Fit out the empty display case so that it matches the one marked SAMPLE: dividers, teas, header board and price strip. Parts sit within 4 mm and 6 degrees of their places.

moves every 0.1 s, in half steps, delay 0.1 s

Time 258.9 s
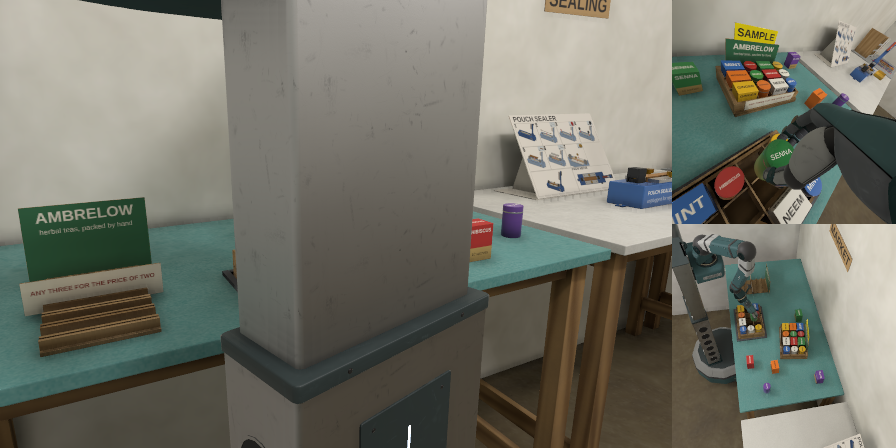C514 R492540475472596506559512580041t515518624i521574625m504575626e500403475

B475498557
B479499547
R501500502 B484499533
B490499521
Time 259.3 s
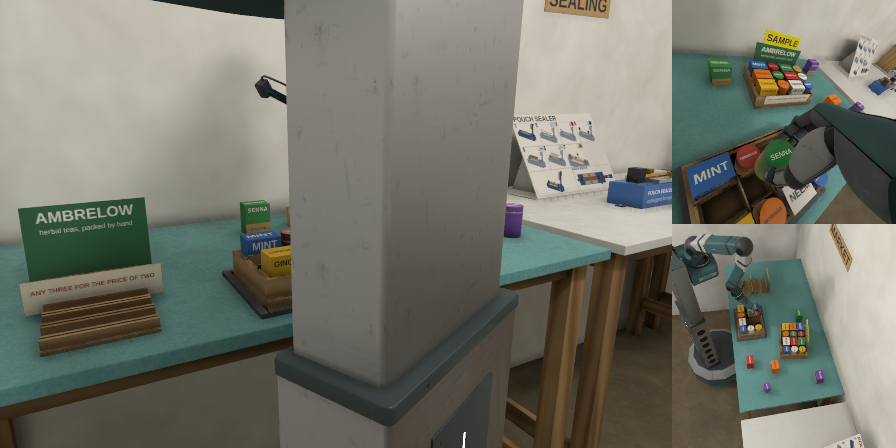C514 R486539467471596502546512588041t515518624i521574625m504575626e493403469

hold
Rt501508499i500495500m501496499
hold
hold
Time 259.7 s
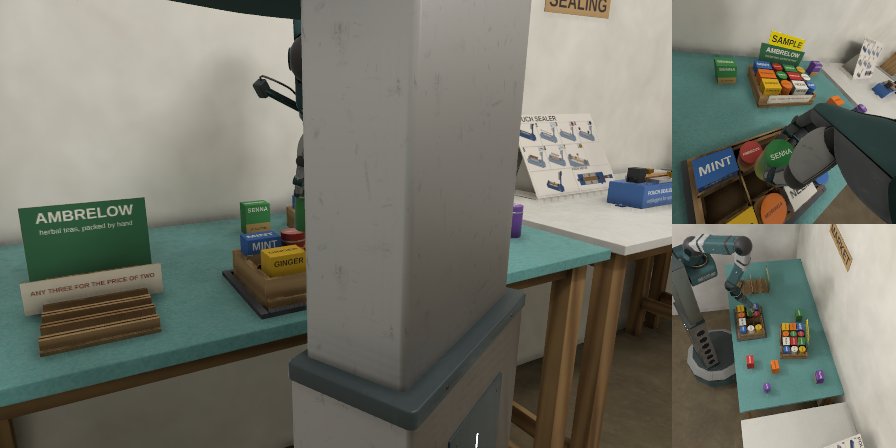C514 R485540466471596501544512589041t515518624i522574626m504575626e492403467

hold
R492500484501492497500 B500500500
R485506474501484493500
R488526479
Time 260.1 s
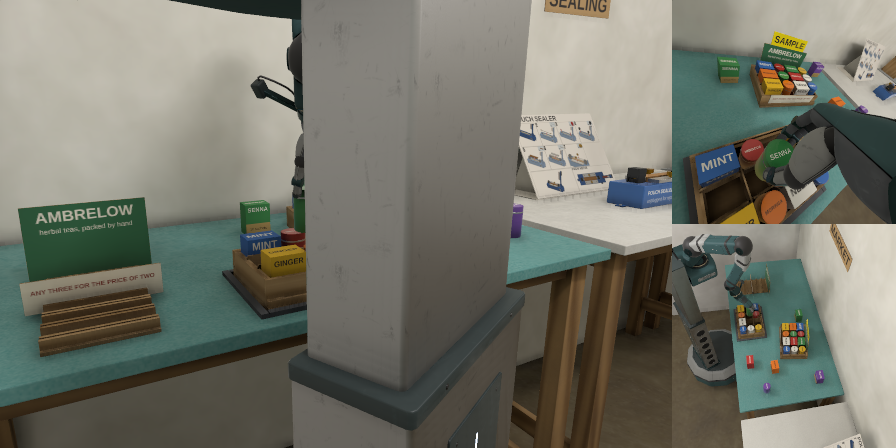C514 R484540464473596500541511590041t515518624i522574626m504575626e492404467

R496546491
R499558498
R501560502
R500560500
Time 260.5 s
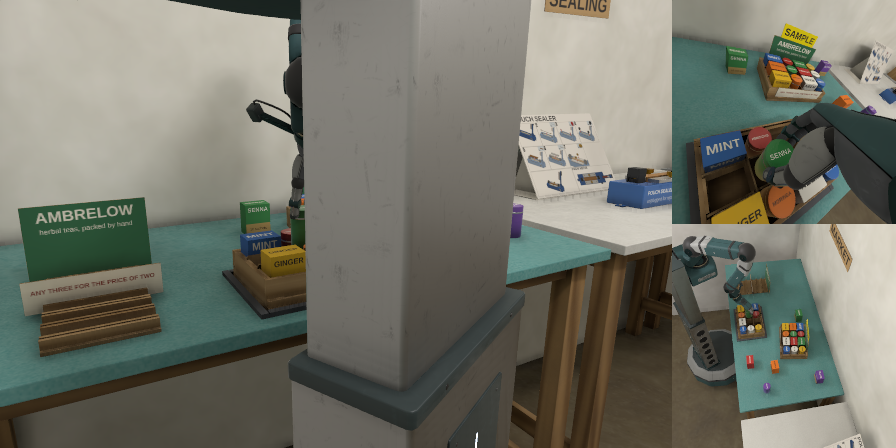C514 R483550462474597500538510592041t515518624i522574626m504575626e490414470

R500556500
R500544500
R502532499
R502516499
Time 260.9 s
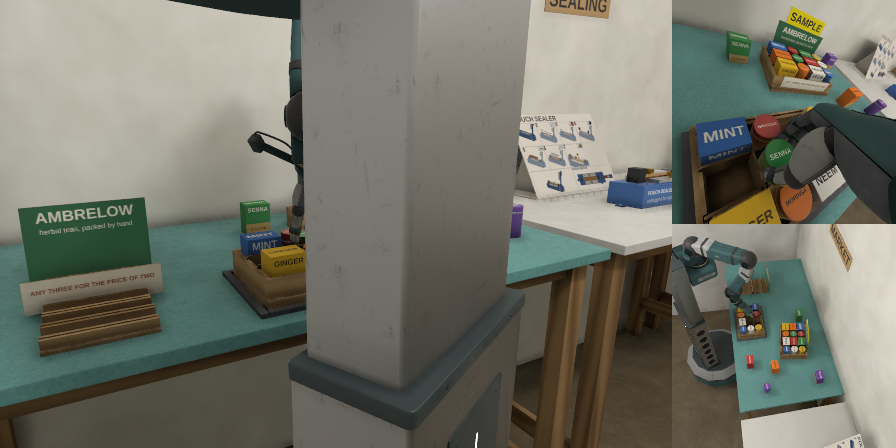C514 R483560462474597500538511592041t515518624i522574626m504575626e490426472

hold
hold
R500500500t500504499i500498499m500498499
Rt500501500i500499500m500499500
Rt500498500i500502500m500502500
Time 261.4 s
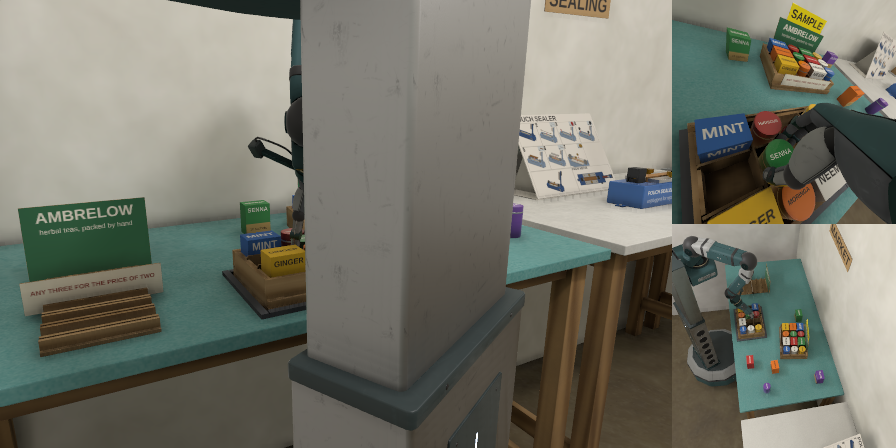C514 R483562462474597500538510592041t515518624i522574626m504575626e491429472

Rt500496500i500504500m500505500
Rt500495500i500505500m500505500
Rt500497500i500506500
Rt500499500i500503500
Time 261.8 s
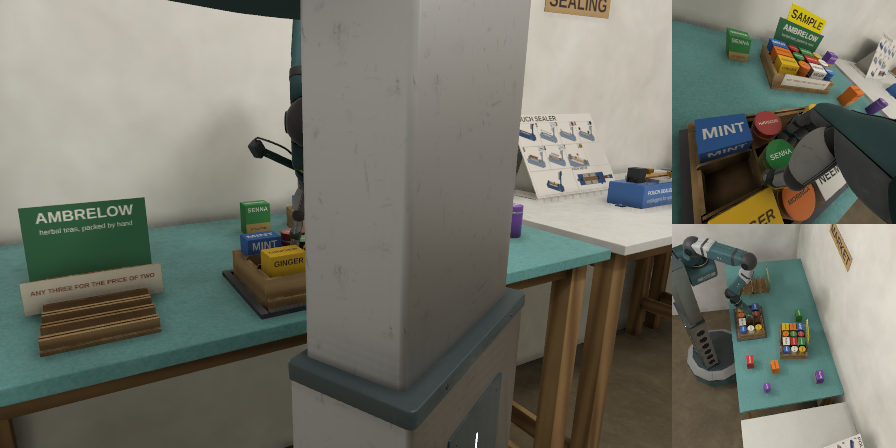C514 R483562462474597500538510592049t515514624i522577626m504579626e491429472

hold
R500486500i499500500
R500460500
R492450524501492497500i500499500
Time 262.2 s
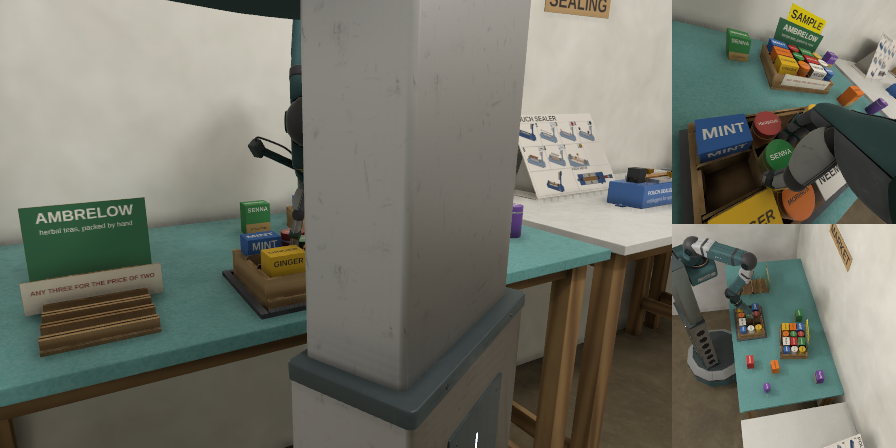C514 R483561462474597500538510592052t515513624i522581626m504580626e491428472

R477462562503478492500
R465480597503468487500
R459494616504464485500
R457500621503462483500
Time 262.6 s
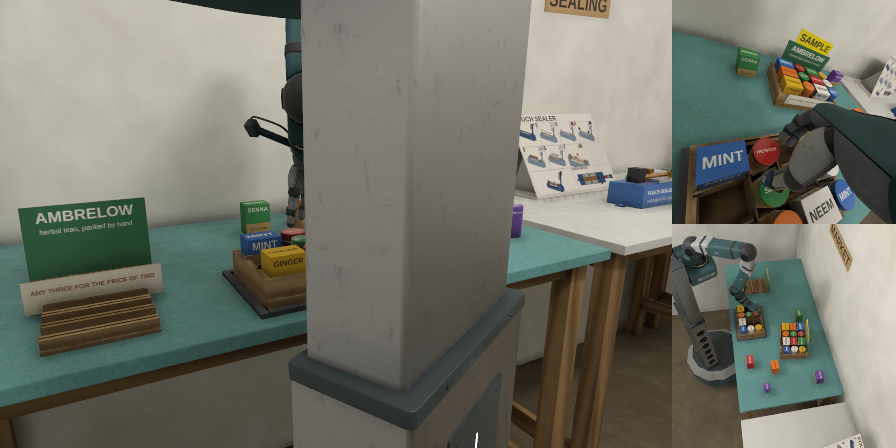C514 R479553473480598498526507596052t515513624i522580626m504580626e486415470

R456500622503464483500
R455500621505466484500
R452500620507466483500
R446500616507466483500
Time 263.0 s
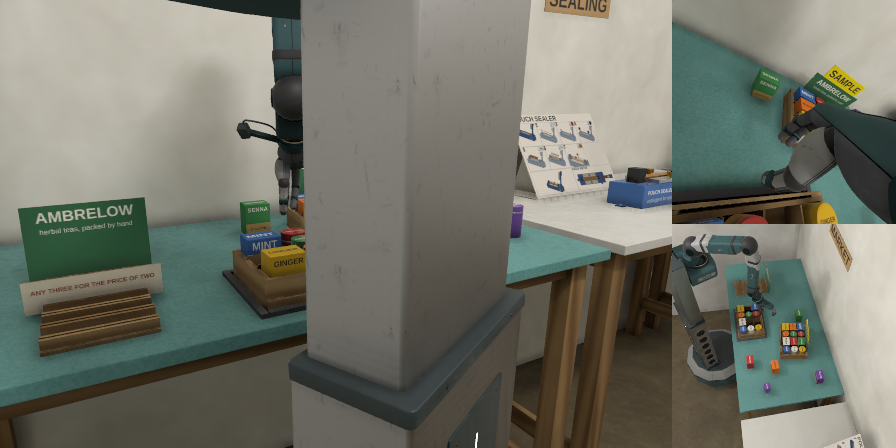C514 R471553499492600497501503600052t515513624i522580626m504580626e479412469

R442500613505466484500
R439502611505466484500
R437502611507468483500
R440502603508470485500
